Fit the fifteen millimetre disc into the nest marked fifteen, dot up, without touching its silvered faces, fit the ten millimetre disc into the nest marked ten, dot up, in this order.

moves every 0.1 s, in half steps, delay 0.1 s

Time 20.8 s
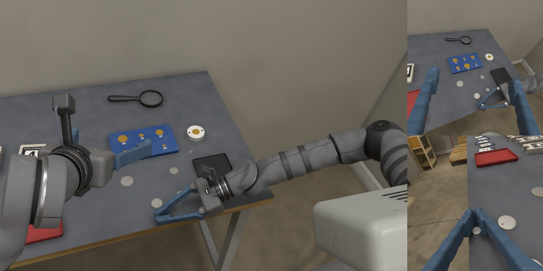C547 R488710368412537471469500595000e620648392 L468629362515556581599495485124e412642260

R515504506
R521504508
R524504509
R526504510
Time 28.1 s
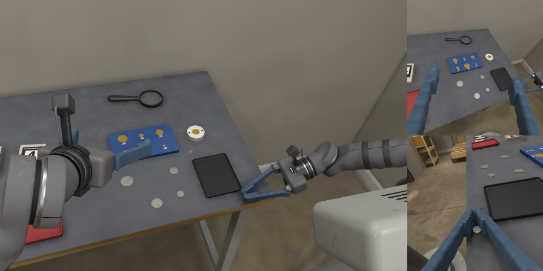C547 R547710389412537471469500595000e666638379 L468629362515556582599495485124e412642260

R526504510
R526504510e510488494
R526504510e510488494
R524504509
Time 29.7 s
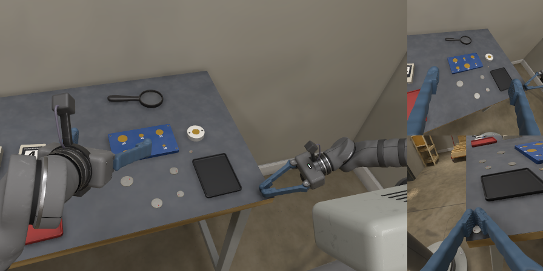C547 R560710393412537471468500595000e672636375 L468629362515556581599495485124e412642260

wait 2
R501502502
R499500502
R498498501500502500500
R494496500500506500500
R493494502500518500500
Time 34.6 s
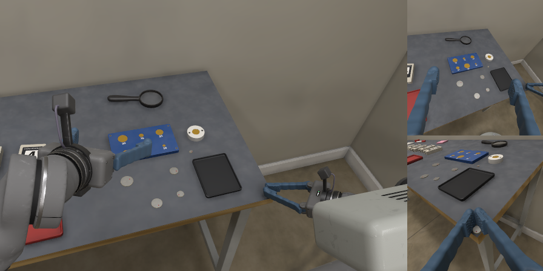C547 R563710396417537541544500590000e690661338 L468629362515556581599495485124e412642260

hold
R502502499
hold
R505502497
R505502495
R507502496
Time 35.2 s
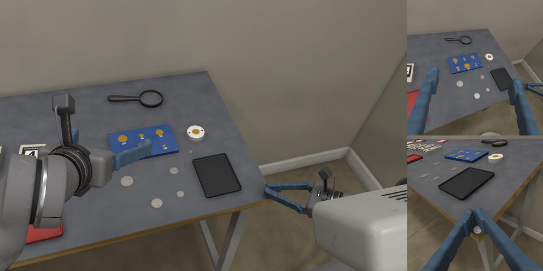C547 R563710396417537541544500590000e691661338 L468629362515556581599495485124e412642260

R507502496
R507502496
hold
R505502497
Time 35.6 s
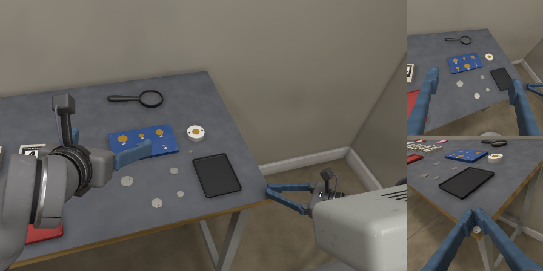C547 R564710395417537541544500590000e692660337 L468629362515556581599495485124e412642260

hold
R502500499
R500498500500500500521
R500496500
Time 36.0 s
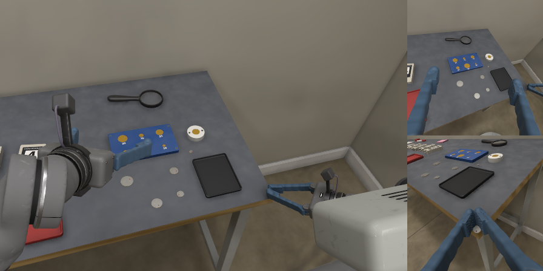C547 R564710395417537541544500590000e692660337 L468629362515556581599495485124e412642260

hold
R500494500
hold
hold
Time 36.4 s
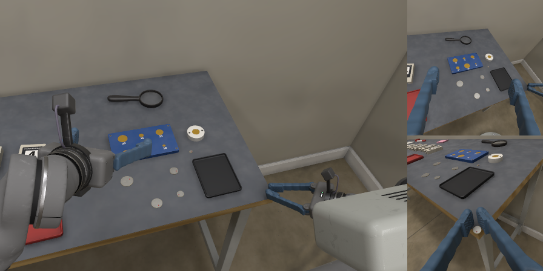C547 R564709395417537541544500590018e692659337 L468629362515556581599495485124e412642260

hold
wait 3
R504500499501500502500
R507500496502500507500
R512500493505500512500
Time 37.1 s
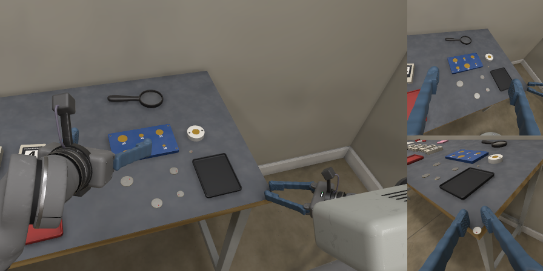C547 R565709395417537541544500590021e692659337 L468629362515556581599495485124e412642260

R517500492506500514500
R515506492507500512500
R512510495
R505510497
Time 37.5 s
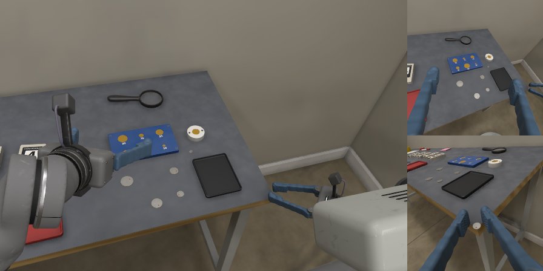C547 R567709393414530542544500590021e693663329 L468629362515556582599495485124e412642260

R500508500
R500504500
hold
hold
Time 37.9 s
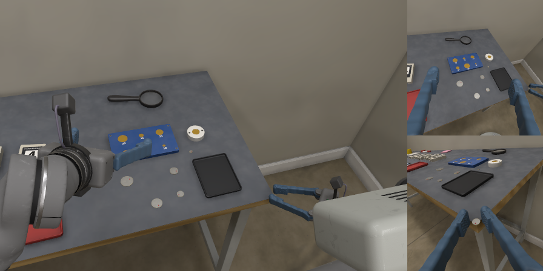C547 R568711393414528542544500590021e693665327 L468629362515556581599495485124e412642260

hold
R500500500500500500491
hold
hold
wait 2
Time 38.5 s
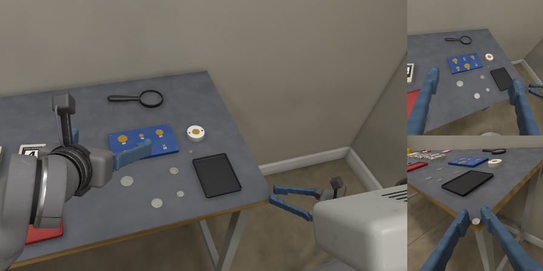C547 R568711393414528542544500590014e693665327 L468629362515556581599495485124e412642260

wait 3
R500498500
R500496500
R499490502
R498488501
R490484506
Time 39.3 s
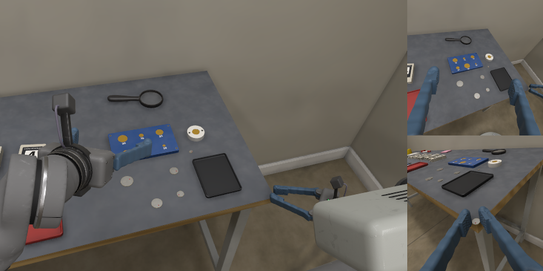C547 R568710393414528542544500590014e693664327 L468629362515556581599495485124e412642260

R484482506
R481484509
R483488508
R490492506
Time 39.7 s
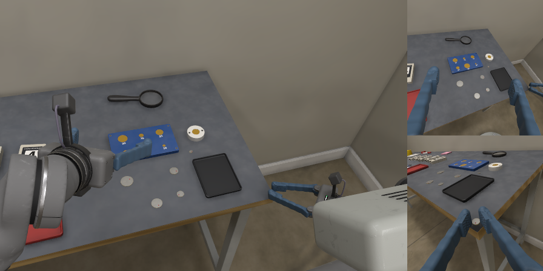C547 R566707394414528543544500590014e692664330 L468629362515556581599495485124e412642260

hold
hold
hold
R491496504
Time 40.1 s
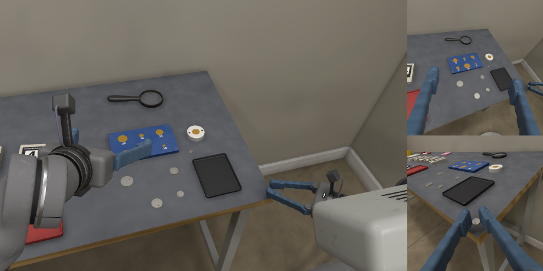C547 R564706395414528542544500590014e692664331 L468629362515556581599495485124e412642260

R479492509
R459482520
R442474527
R425466537e452524567
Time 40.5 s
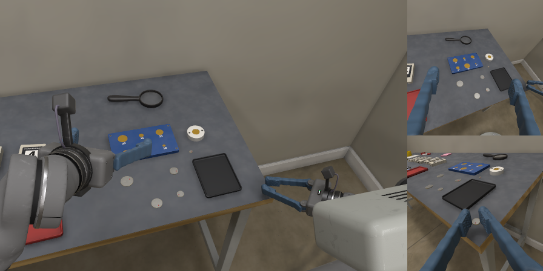C547 R560704397414528543544500590014e690665334 L468629362515556581599495485124e412642260

R411464541e438528578
R401468547499500498500e425528589
R395474549498500493500e415522596
R390482552494500490500e401518599
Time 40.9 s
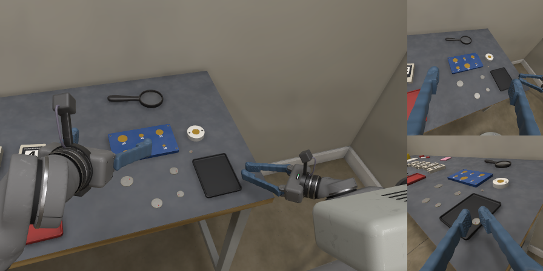C547 R544699405414528543544500590014e680670347 L468629362515556581599495485124e412642260

R385488555493500488500e392514596
R382492556494500486500
R380494556494500486500
R380496556495500488500
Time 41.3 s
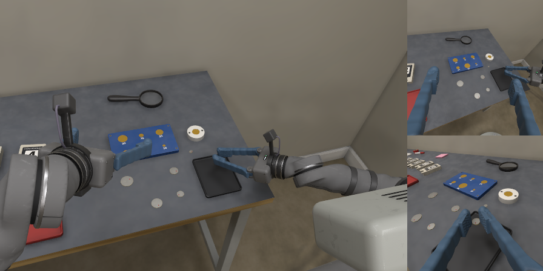C547 R524697415416536541544500590014e662673364 L468629362515556581599496485124e412642260

R382498556494500490500
R382502556
R382506556500500500500e376504535
R383512554503500505500e378514520
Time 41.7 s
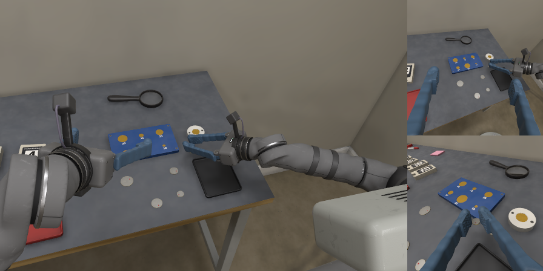C547 R503696425418541540544500590014e640671377 L468629362515556581599496485124e412642260

R385514555506502508500
R387516555506502510500
R389518554505502512500
R401520547505500512500
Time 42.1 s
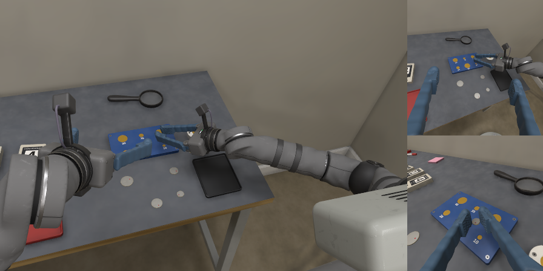C547 R482699435416536541544500590014e618673381 L468629362515556581599495485124e412642260

R418522539505502512500
R442524529506502510500
R461524520504502507500
R478518512
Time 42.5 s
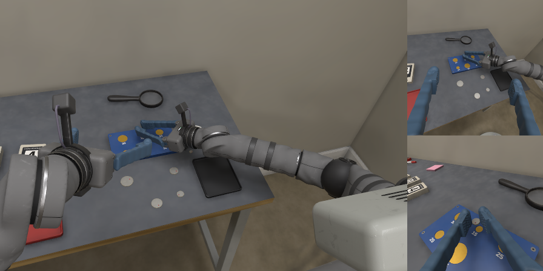C547 R468702441414530542544500590014e600671380 L468629362515556581599495485124e412642260

R490514507501500502500
R495508503501500502500
hold
hold
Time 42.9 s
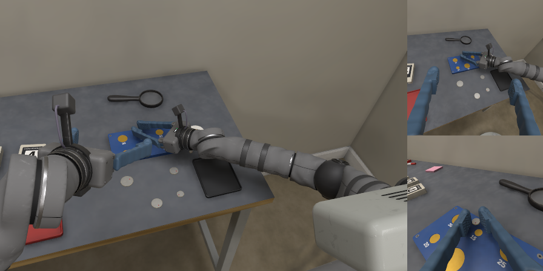C547 R466704442414528542544500590014e596671379 L468629362515556581599495485124e412642260

hold
R501504502
R501508502
R501512502
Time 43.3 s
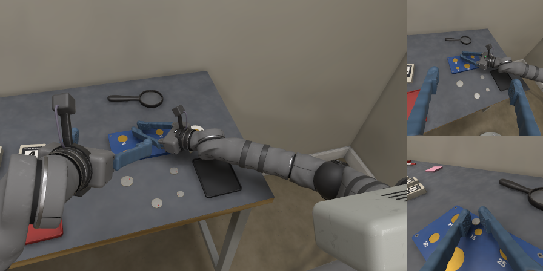C547 R466705443414528542544500590014e596672379 L468629362515556581599495485124e412642260

R499512502
R499510502
R499506502500500500506
hold
